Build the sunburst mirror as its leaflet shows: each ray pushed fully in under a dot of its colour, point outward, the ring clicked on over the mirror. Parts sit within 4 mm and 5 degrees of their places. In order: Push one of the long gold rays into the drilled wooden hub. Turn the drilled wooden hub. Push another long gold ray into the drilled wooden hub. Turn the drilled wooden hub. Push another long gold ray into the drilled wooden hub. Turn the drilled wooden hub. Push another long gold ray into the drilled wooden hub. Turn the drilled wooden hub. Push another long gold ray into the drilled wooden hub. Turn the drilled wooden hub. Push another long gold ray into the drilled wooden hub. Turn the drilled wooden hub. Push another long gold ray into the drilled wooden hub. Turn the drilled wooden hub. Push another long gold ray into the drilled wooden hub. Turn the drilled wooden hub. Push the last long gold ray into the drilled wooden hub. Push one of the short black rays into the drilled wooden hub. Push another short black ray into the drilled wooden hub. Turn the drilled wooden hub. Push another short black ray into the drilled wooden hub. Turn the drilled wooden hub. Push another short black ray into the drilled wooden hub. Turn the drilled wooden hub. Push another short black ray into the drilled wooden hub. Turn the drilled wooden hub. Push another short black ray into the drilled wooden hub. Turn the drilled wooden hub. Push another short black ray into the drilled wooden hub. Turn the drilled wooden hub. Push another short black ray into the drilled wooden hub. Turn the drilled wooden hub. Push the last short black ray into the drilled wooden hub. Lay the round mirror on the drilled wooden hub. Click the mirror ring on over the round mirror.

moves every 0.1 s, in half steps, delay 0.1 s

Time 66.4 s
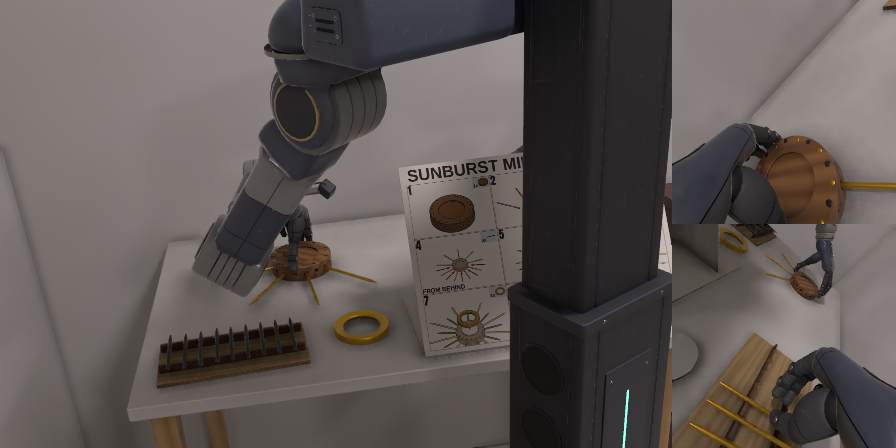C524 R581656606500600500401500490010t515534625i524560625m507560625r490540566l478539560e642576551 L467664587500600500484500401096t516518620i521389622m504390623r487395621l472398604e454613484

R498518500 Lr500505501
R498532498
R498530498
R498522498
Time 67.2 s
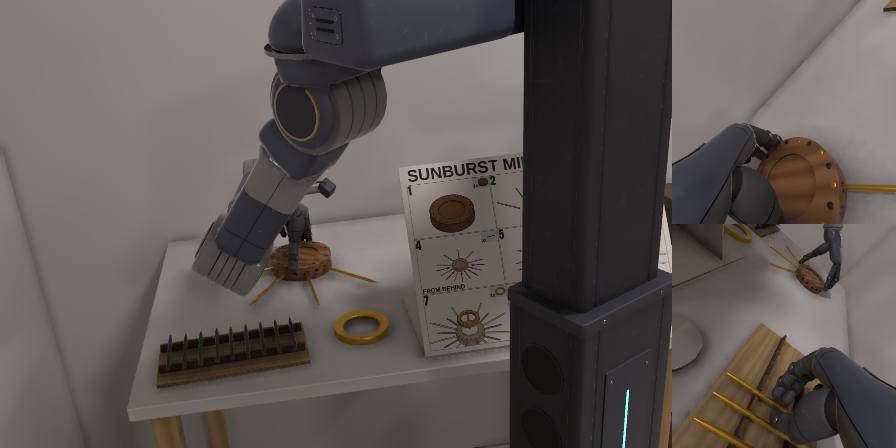C524 R581664606499600500401499490010t515534625i524560625m507560625r490540566l478539560e640582551 L467663587500600500484500401096t515519620i521390623m504391624r487397622l472399604e454613484

Rt500506500i500496500m500495500
hold
Ri500496500
Rt500501499i500495500m499500500 L500504496t497486503r501504501
Rt501506498i500499499m499498499
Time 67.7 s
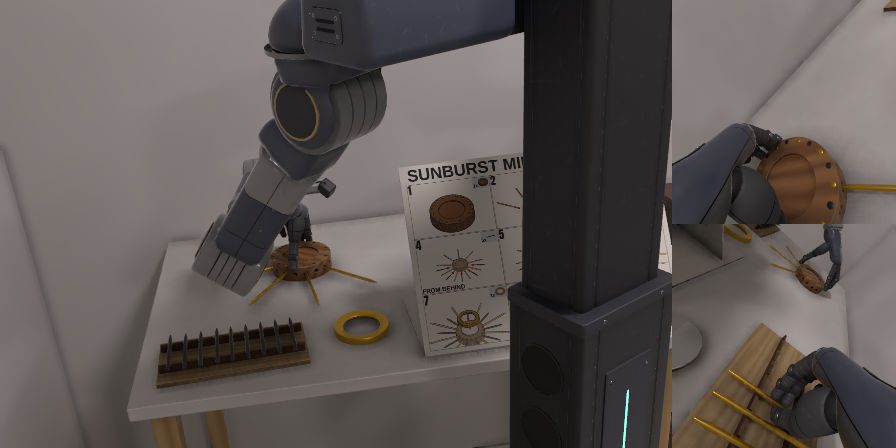C524 R581664606500600500401499490004t515538625i524556626m507556626r490540566l478539560e640582551 L467663587500600500485500401096t515519620i521390622m504391624r487397621l472399604e454613484

Rt501511496i499497498m499496498r500500498l501500498
Rt502516495i499496498m500493497r500500497
Rl501501497
Rt501513496i499494498r500500497
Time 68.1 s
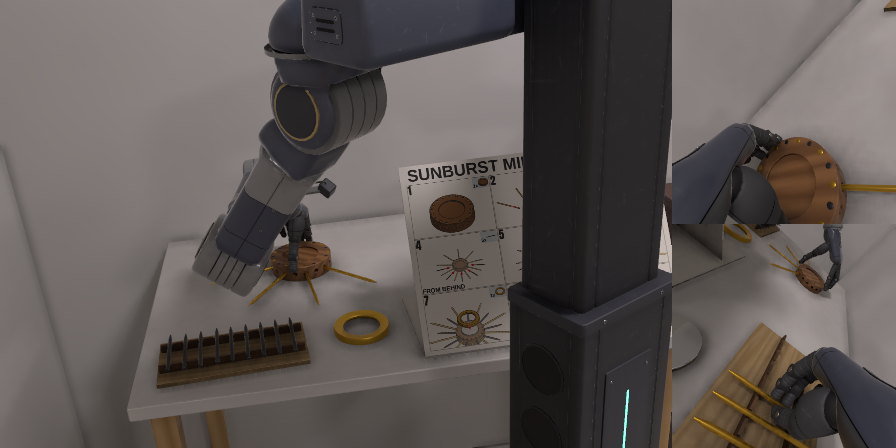C524 R581664606500600500401500490002t515540624i524557625m506556625r490540564l479539558e640582551 L467663587500600500485500401096t515519620i521390622m504391624r487397621l472399604e454613484

Rr500500497l501500498
Rl500500498
Rr500500497l500500498
hold
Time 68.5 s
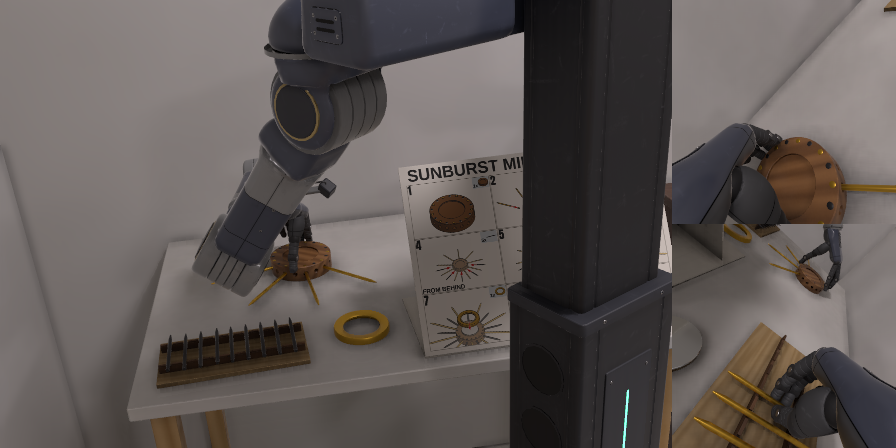C524 R581664606500600500401500490001t515540624i524556625m507556625r490540560l479540555e640582551 L467663587500600500485500401096t515519620i521390622m504391624r487397621l472399604e454613484

Rr500501497l500501498
R498490498 L500504496500506502500
R497480496 L500504496500514502500
R485464490500498498500r500501498l500501498e507474505 L499504496500518500500
R468456482500494498500e507468509 L499504496498522500500i499511504m501506501
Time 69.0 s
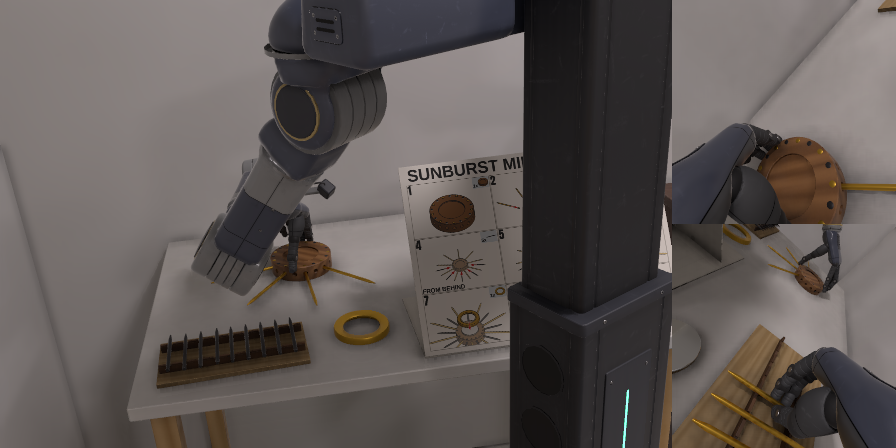C524 R579660606500600500401500489001t515540624i524556625m507556625r490541558l478541553e641579551 L467663587500600501477501403096t515519620i521390622m504391624r487397621l472399604e453612484

R443464469500486500500e496478520 L499504496498526500500
R425478458500480500500r500501499e487490525 L500504496500530500500
R417490455500478500500e478498532 L500504496500530500500
R417498455500476502500e471502537 L499502496500532500500t495486503i500512504m501507501
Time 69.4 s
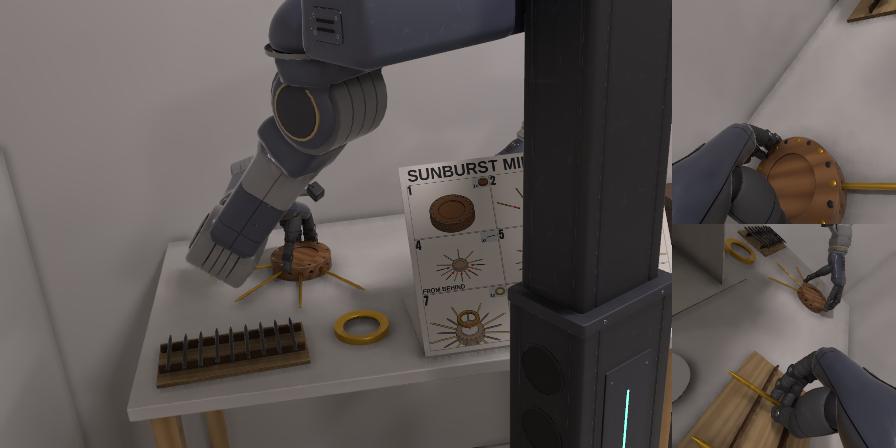C524 R564655598500600500403500476001t515540624i524556625m507556625r490542556l478542551e639575557 L467664587500600500458500409096t516519620i520390622m504391624r487397621l472399604e451609487

R417502453500476502500e465506540 L499504496500532500500
R415502453500476500500e458508543 L500504496500532500500
R415502455500476500500e452506546 L500502496500532500500
R417502455500476500500 L498502498500530500500
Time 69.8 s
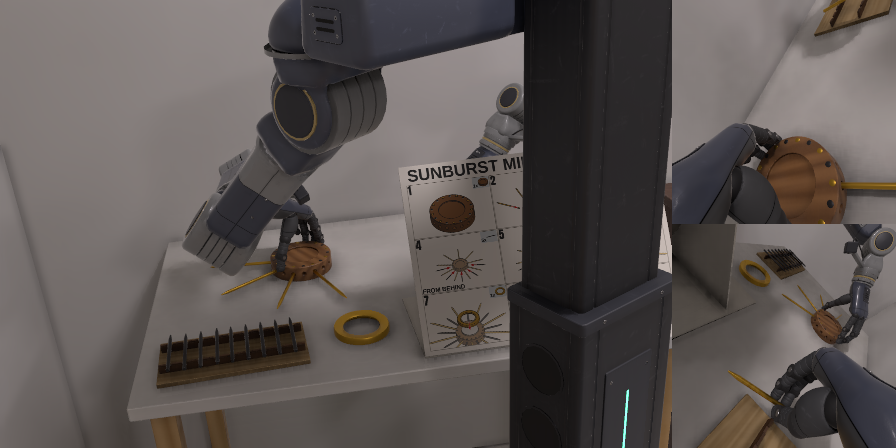C524 R546655589500600500409500459001t515540624i524556625m507556625r490542556l478542551e630576566 L467664587500600500438500421096t515518620i521390622m505391624r487397621l472399604e450606491

R417500453500476500500 L498502498500526500500
R415500453500476500500e436510542 L500502496500522500500
R415502453500478502500e430506542 L500502496500518500500
R417502455502478502500 L500502496500514500500
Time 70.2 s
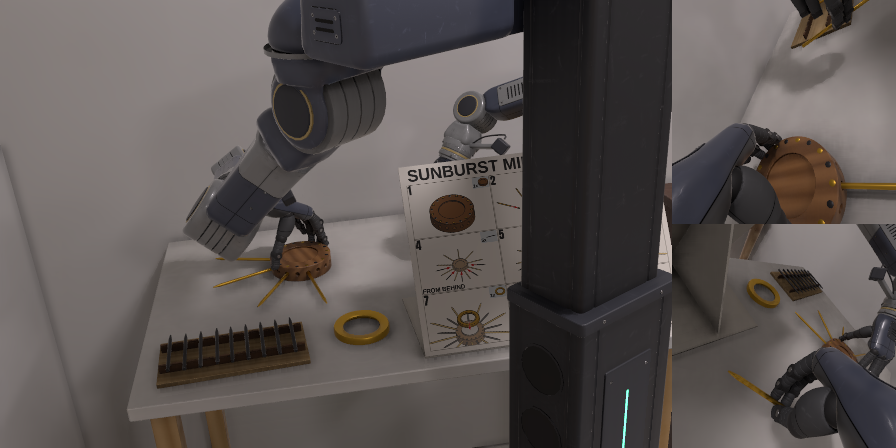C524 R530656580501600500417500445001t515540624i524556625m507556625r490542556l478542551e616578575 L467664587500600500428500431096t515518620i521389622m505390624r487396621l472399604e451603495

R419502456500476500500
R417504455500476500500e412514529
R419510456500476500500e410512523
R423516458502478502500e409516515
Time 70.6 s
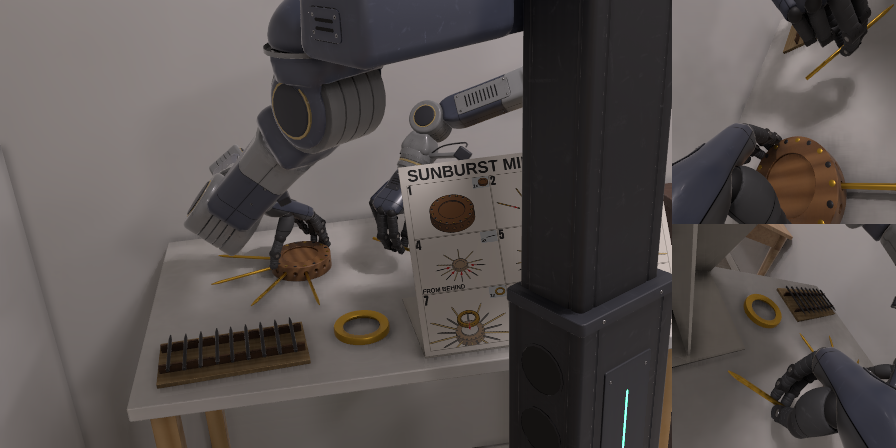C524 R512657571501600500428500431001t515540624i524556625m507556625r490542556l478542551e597581582 L467664587500600500425500434096t515518620i521389622m505390624r487396621l472399604e451603496

R432522463502482502500e419520506
R445524471500488500500e432520499 Lt494487502i500511504r501505501
R462520479500494500500e452516496
R476516485
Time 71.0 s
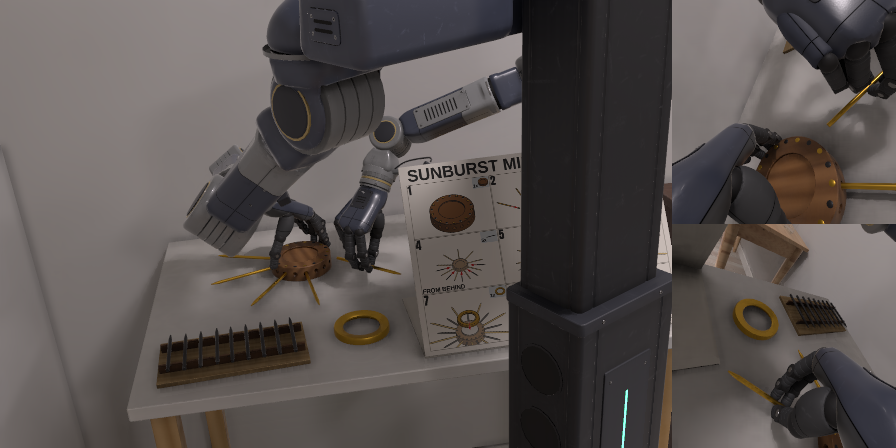C524 R497663563501600500437500422001t515540624i524556625m507556625r490542556l478542551e582585582 L467664587500600500425500434096t515518620i521389622m505390624r487396621l472399604e451603496

R489508493m499492496r499501499 L500502496502502500500
hold
R500500500 L500502498500502500500
Lt496488502m499509501r501506502
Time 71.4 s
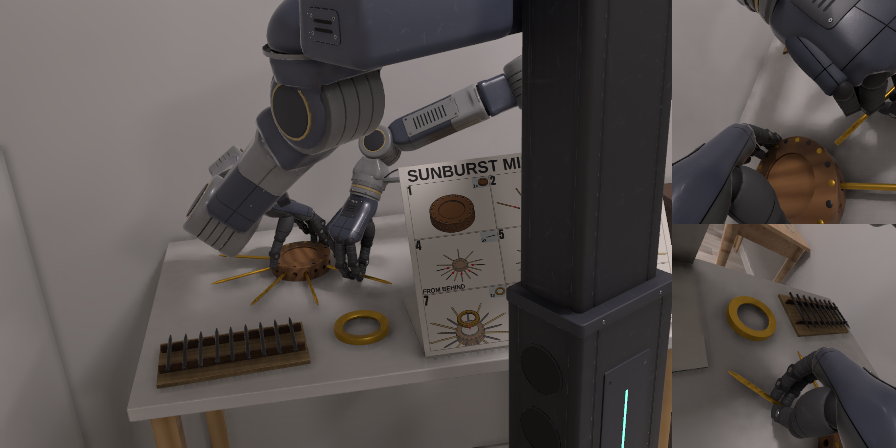C524 R495664563500600500437500422001t515540625i524556625m506556625r490543556l478542551e581585582 L467664587500600500425500434096t514518620i521389622m505390624r487396621l472399604e451603496

hold
hold
R500500502
R499504506 Lm500508502r501505501
R499506508502498502500
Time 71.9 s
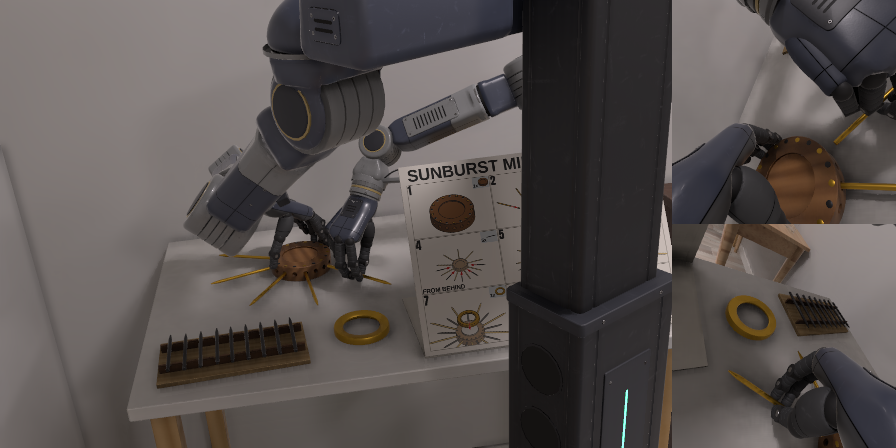C524 R495664563500600500437500422001t515540625i524556625m506556625r490543556l478542551e580586582 L467664587500600500424500435096t514518620i521389622m504390624r487396622l472399604e451603496

R497506506
R498506504
R498504504500498500500
R496502503
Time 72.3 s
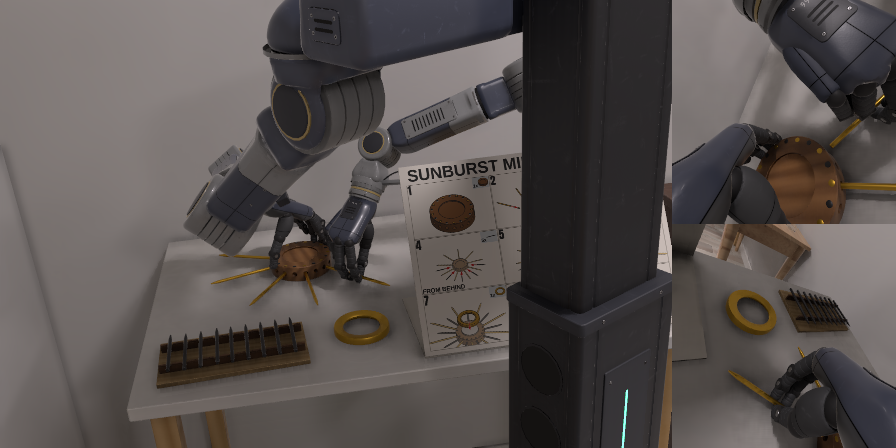C524 R495666565499600501438500421001t515540625i524556625m506556625r490543556l478542551e580587581 L467663587500600500424500435096t514518620i521389622m504390624r487396622l472399604e451603496

R493500505
R493500505
R491500505
R491498505 Lt497489502
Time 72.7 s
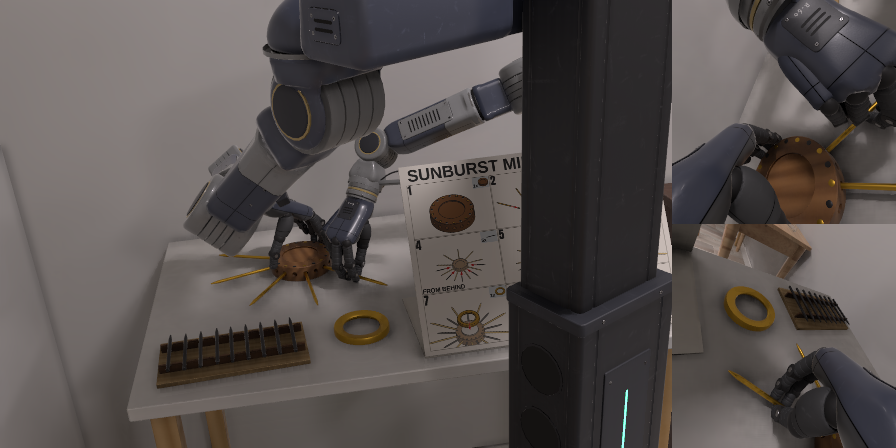C524 R493666566500600500438500421001t515540625i524556625m506556625r490543556l478542551e577587581 L467664587500600500424500435096t514518620i521389622m504390624r487396622l472399604e451603496

R491498505
R491500505
R491500505
R493498505
